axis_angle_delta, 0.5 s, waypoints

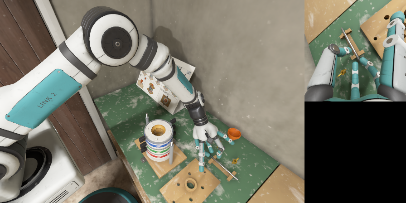R 601 -301 46, -9 -57 -82, 11 81 -58, 31, tips 0 -29 146, 108 -35 134, 12 17 147, -12 17 147, -95 -31 142. Base. Camera 207 -376 645, 50 56 -66, 71 -70 -6

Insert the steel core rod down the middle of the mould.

position: 0.0 0.0 -2.4; rotation: -0.23 -0.67 -0.71 0.5; gripper: 3.1; thumb: 0.0 0.0 0.0; index: 0.0 0.0 0.0; middle: 0.0 0.1 -0.1; ring: 0.0 0.0 0.0; little: 0.7 0.2 0.3
base: 0.0 -0.1 0.0
